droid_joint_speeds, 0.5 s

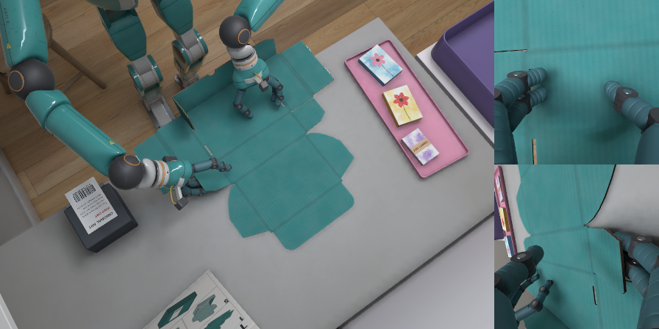R joints 61 38 -33 57 -84 62 -71, 650 -144 875, 30 70 -65, -7 -66 -74, 70, tips 0 -44 146, 12 43 146, -12 44 147. L joints 80 37 -77 95 -133 76 -14, 548 65 842, 48 3 -88, -6 -100 -7, 60, tips 0 38 145, 12 -39 147, -12 -39 146. Torso joints 474. Base. Camera 933 -256 1948, -24 17 -96, 56 83 1

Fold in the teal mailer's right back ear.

[0.02, -0.01, 0.00, -0.03, 0.00, 0.01, -0.01, 0.45, 0.000, 0.000, 0.000, 0.000, -0.001, 0.002, 0.000, -0.002, 0.000, 0.00, 0.00, 0.00, 0.00, 0.00, 0.00, 0.00, 0.46, 0.000, 0.005, 0.001, 0.000, 0.000, 0.000, 0.000, 0.000, 0.000, 0.000, 0.000, 0.000, 0.000]
